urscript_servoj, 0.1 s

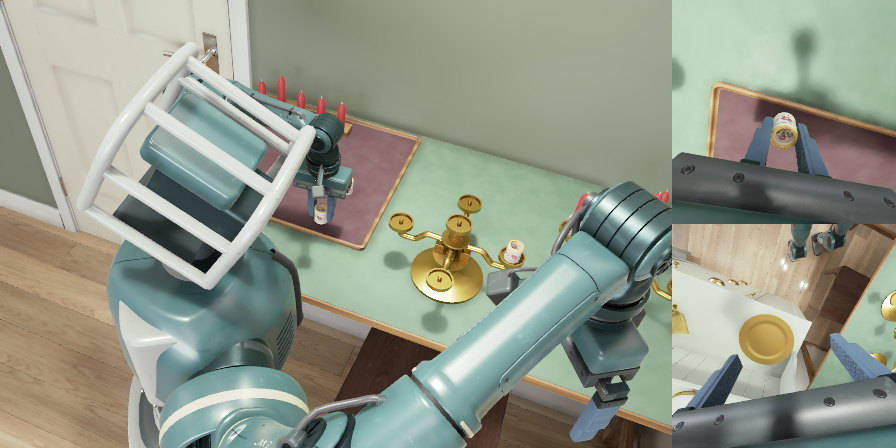R joints -13 144 42 74 -39 115 -157, 371 -304 473, 0 0 -100, 0 100 0, 110. L joints 92 99 -97 136 86 -87 96, 273 373 61, 0 0 -100, -86 51 0, 28. Torso joints 466. Base. Camera 58 -603 1040, 17 68 -71, 98 -20 4
servoj([-0.2298, 2.5211, 0.7355, 1.2845, -0.6849, 2.0111, -2.7328]) # right
rq_move(0) # right
servoj([1.6069, 1.7274, -1.6884, 2.3747, 1.5054, -1.5151, 1.6827]) # left
rq_move(190) # left
set_torso([0.466])
set_base([0.000, 0.000, 0.0000])

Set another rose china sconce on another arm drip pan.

servoj([-0.2309, 2.5212, 0.7353, 1.2834, -0.6853, 2.0109, -2.7337]) # right
servoj([1.6561, 1.5873, -1.6022, 2.3654, 1.6069, -1.6087, 1.8111]) # left
rq_move(199) # left
